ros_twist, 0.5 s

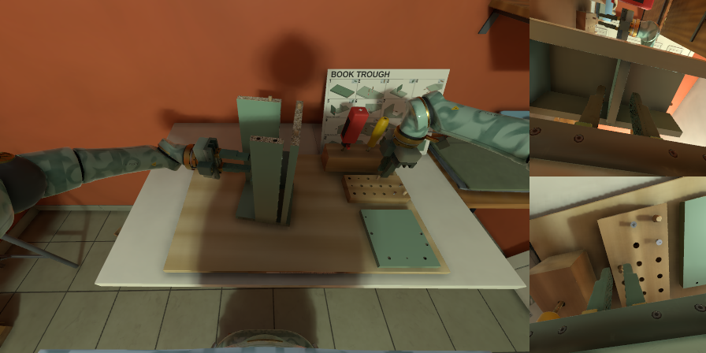R 566 -371 87, 1 1 -100, -100 1 -1, 17. L 511 52 179, -15 -99 1, -1 1 100, 35. Base. Head 0 50. Camera 148 0 556, 64 0 -77, 0 -100 0

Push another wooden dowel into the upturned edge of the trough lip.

right_twist: {linear: {x: -0.004, y: 0.003, z: -0.042}, angular: {x: 0.00, y: 0.00, z: 0.00}}
right_gripper: {position: 0.017}
left_twist: {linear: {x: 0.000, y: 0.000, z: 0.000}, angular: {x: 0.00, y: 0.00, z: 0.00}}
left_gripper: {position: 0.035}
cmd_vel: {linear: {x: 0.000, y: 0.000}, angular: {z: 0.000}}
head: {pan: 0.00, tilt: 0.00}
